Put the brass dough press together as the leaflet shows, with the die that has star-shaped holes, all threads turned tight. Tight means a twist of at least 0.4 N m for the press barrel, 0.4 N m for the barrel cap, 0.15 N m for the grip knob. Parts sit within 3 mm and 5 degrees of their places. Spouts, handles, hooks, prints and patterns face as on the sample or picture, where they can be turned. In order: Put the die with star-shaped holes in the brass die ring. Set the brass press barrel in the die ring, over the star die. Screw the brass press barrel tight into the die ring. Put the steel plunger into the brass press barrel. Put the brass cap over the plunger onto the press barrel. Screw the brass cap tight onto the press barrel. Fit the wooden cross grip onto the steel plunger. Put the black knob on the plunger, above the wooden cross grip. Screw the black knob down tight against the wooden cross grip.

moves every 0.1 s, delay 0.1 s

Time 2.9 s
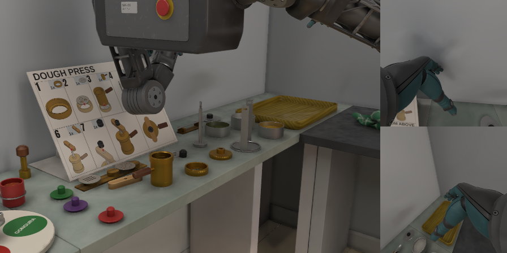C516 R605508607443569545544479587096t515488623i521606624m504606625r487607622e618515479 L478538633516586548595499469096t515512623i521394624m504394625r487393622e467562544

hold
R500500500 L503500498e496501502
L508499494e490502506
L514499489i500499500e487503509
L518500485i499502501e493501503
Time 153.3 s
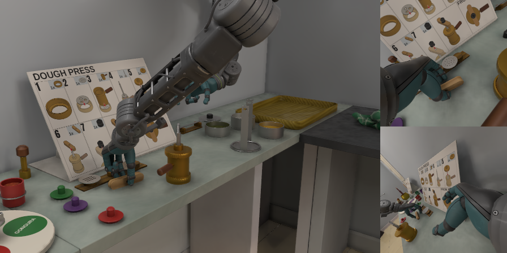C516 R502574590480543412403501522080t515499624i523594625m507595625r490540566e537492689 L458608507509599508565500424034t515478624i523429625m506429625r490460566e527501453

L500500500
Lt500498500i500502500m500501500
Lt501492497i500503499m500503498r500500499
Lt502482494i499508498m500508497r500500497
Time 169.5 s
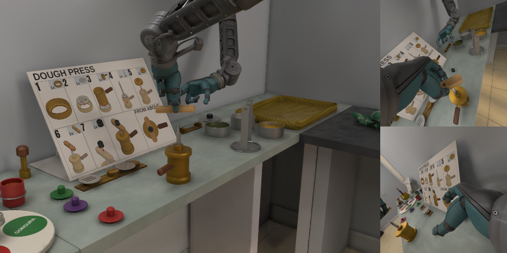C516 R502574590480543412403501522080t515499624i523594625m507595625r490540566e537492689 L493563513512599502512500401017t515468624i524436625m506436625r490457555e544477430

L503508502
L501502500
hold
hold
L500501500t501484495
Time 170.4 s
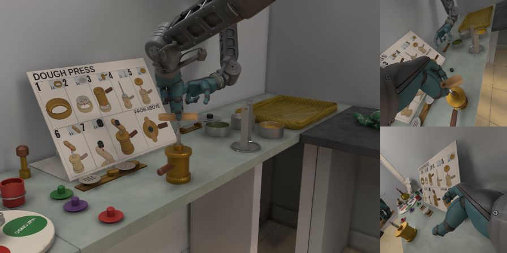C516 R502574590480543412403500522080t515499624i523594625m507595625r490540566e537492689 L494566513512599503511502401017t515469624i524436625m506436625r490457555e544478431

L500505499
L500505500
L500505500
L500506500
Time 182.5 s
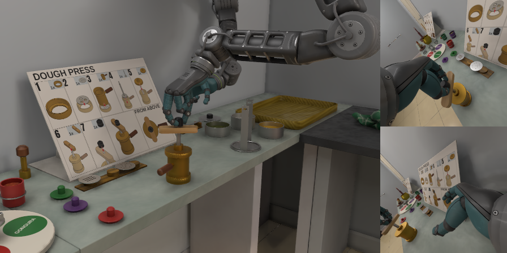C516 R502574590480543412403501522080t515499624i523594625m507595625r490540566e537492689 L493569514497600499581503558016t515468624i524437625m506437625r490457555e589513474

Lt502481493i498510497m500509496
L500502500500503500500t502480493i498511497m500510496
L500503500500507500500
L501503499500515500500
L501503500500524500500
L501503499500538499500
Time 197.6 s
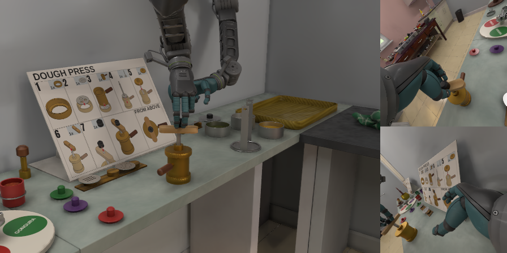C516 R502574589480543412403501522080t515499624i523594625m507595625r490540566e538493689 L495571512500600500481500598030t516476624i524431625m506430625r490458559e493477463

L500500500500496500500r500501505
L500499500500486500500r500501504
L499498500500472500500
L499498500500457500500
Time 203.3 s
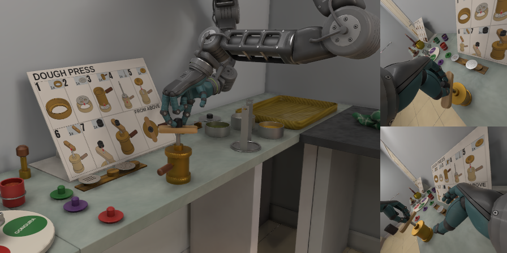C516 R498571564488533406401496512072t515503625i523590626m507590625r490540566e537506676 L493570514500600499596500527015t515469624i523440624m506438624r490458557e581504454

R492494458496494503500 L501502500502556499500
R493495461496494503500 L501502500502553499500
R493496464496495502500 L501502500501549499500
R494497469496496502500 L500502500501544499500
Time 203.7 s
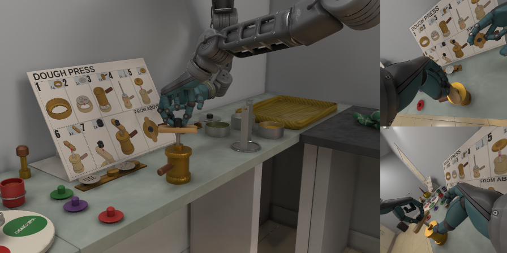C516 R496569549493527404400492504072t515503625i523590626m507590625r490540566e535513669 L494570514500600499592500460015t515469624i524440624m506438624r490458556e573492440

R496497474497496502500 L500502500501540499500
R496497478497497501500 L500502500501537499500
R497497483498498501500 L500502500501536499500
R497498487499498501500 L500502500501537499500e468493497
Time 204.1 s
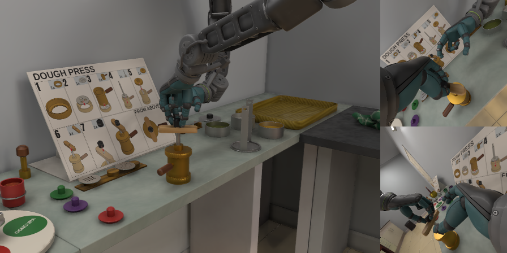C516 R494567537498522403401490500072t515503625i523590626m507590625r490540566e532518661 L494570514499600499555500416015t515469624i524440624m506438624r490458556e559483432

R497499490499498500500 L500502500501537499500
R498500493499499500500 L501502500501542499500
R500500497 L501502500501550499500
L500502501500555499500
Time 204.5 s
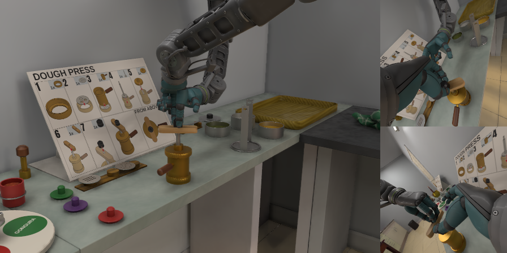C516 R493566532500521402401489498072t515503625i523590626m507590625r490540566e530520657 L494571513499600500504500400015t516469624i524440624m506438624r490458556e548481432

L500502502500557499500
L501502501500557499500e452510522
L501502501500558499500
L500502500500558499500t500480493r500499499
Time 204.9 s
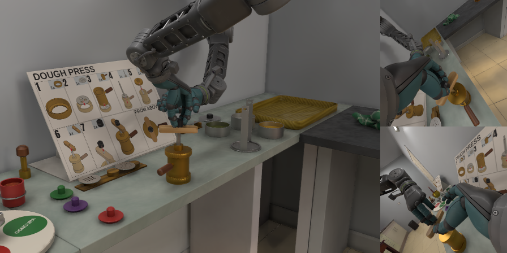C516 R493566532500521402401489498072t515503625i523590626m507590625r490540566e530520657 L494571513499600501425500434015t516469624i524440624m506438624r490458556e526487441

L501502501500557499500
L501502500499557499500
L501502500499557500500e464498526
L500502501500557500500
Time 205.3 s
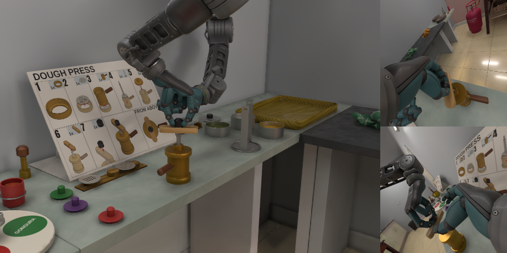C516 R493566532500521402401489498072t515503625i523590626m507590625r490540566e530520657 L494571513500600501400500498015t515469623i524440624m506438624r490457555e515488449

L500501500500557500500
L500501501499557500500e467485523
L501501501499557500500e466478522
L500501500499551500500
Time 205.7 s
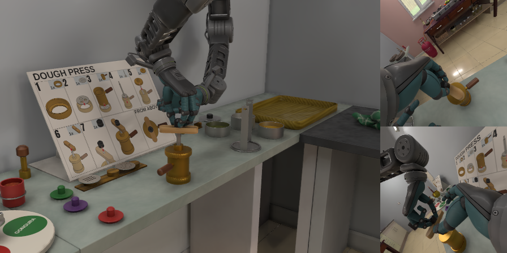C516 R493566532500521402401489498072t515503625i523590626m507590625r490540566e530520657 L494571513500600500437500578015t515469623i524440624m506438624r490457555e498482459

L501501500499539499500
L501501500499524500500
L500501501500511500500
hold
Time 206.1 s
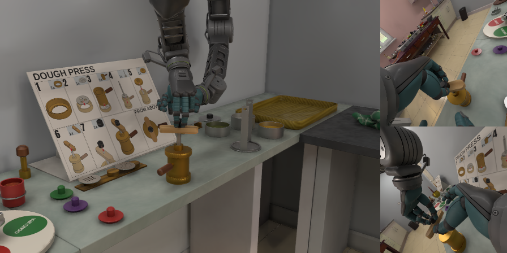C516 R493566532500521402401489498072t515503625i523590626m507590625r490540566e530520657 L494571512500600499481501598015t515469623i524440624m506438624r490457555e494478463

hold
Lt500481494i499507498
Lt500491498i499504499m500504499
Lt500501500i499500500m500499500
Lt500502500i500498500m500498500
Lt500504500i500496500m500496500
hold
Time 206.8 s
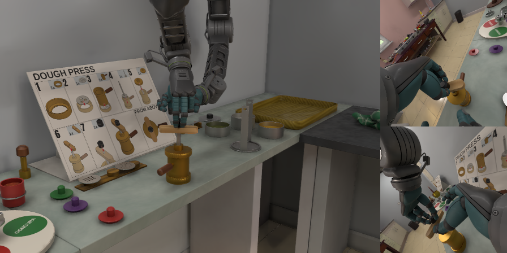C516 R493566532500521402401489498072t515503625i523590626m507590625r490540566e530520657 L494571512500600500482500598020t515471624i524438625m506436624r490457555e494478463

hold
L500500500i500497500m500498500r500502504
Lt500501500i500497500r500501505
L500499500500493500500i500497501m500498501r500501506
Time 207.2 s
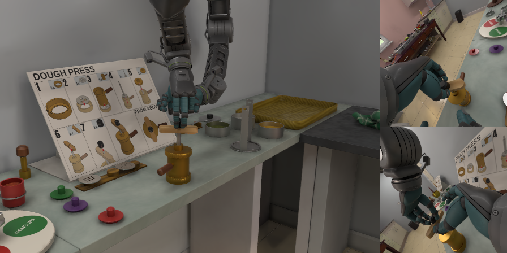C516 R493566532500521402401489498072t515503625i523590626m507590625r490540566e530520657 L494572513500600500481500598026t515474624i524434625m506432625r490458558e494478463

L500498500500483500500t500502501r500501506
L499498500500469500500i500499500r500501505
L500498500500457500500
L500499499500450500500
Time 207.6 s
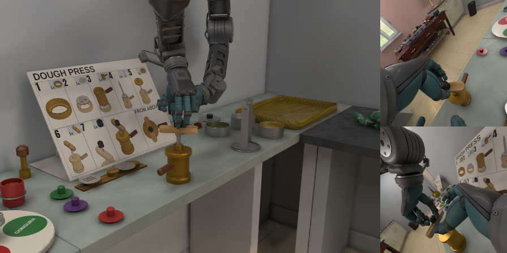C516 R493566532500521402401489498072t515503625i523590626m507590625r490540566e530520657 L494571513500600500459500591030t514476625i524432625m507431625r490459564e496480461

L501499499500448500500r500500501
L501499500500448500500
L500500500500448500500
L500500500500448501500e527501477
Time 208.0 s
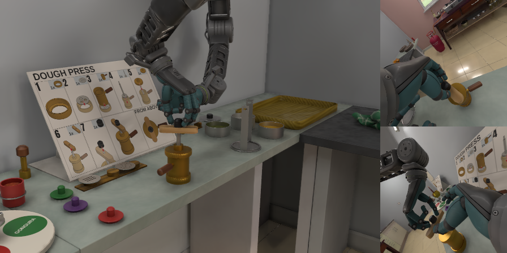C516 R493566532500521402401489498072t515503625i523590626m507590625r490540566e530520657 L494570513500600500409501541030t514476625i524431625m507431625r490459566e505485454

L500500500500447501500
L500500501501448501500
L500500500501448500500
L500500500500448500500
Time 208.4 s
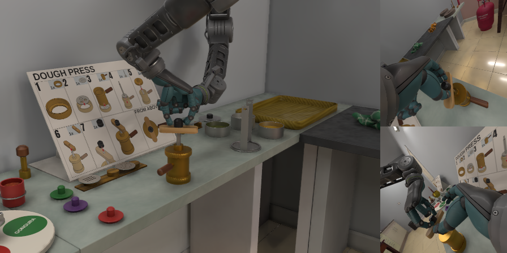C516 R493566532500521402401489498072t515503625i523590626m507590625r490540566e530520657 L494570513500600500409500458030t514476625i524431625m507431625r490459566e522485442

L500500500500448500500e539491477
L500500501500448501500
L500500500500448501500
L501500500500454501500
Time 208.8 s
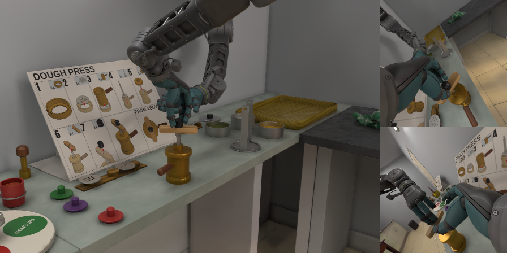C516 R493566532500521402401489498072t515503625i523590626m507590625r490540566e530520657 L494570513500600500454500411030t514476625i524431625m507431625r490459566e534482435

L500500501500465501500
L500500502500478501500
L500500501
hold
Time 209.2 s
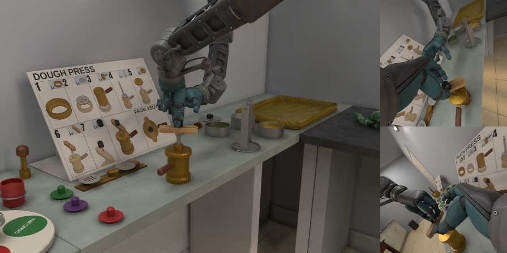C516 R493566532500521402401489498072t515503625i523590626m507590625r490540566e530520657 L494570514500600500506500400030t514476625i524431625m506431625r490459566e546479431

hold
R500500491500501500500
R501501482500503500500
R503502474500505500500
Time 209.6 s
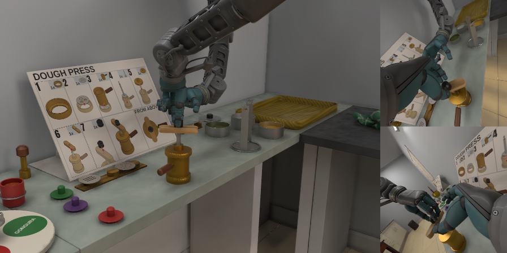C516 R493566530499521402401489499072t515503625i523590626m507590625r490540566e532521654 L494570514500600500506500400030t514476625i524431625m507431625r490459566e546479431

R503503472500505500500e510508470 L500501499
R501505473500503500500e504508471 L500501500501500500500
R498507476e499507475
R499508480i501500500e497506479 Lr500500501
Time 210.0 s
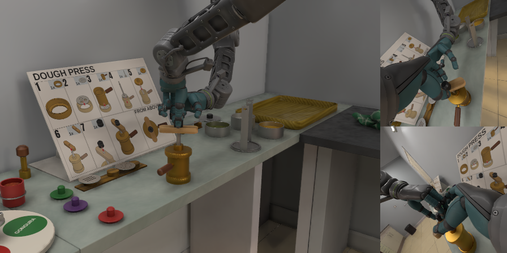C516 R494568519493520402401489504072t515503625i523591625m507590625r490540566e534524642 L494570514500600501506501400030t514476625i524431625m507431625r490459566e546479431

R500509485501500500500e496504483
R500510492501500502500 L500501500500501500500
R500512497501500503500
R499513500500500504500
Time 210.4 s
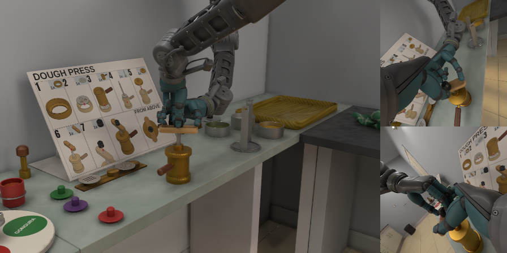C516 R494572513493521402401487504073t517503625i524591625m507590625r490540566e532525637 L494570514500600501506501400030t514476625i524431625m507431625r490460566e546479431

R500514501501500504500t496500500
R501513502501500503500t492500499
hold
R501509502t489498500m495500501
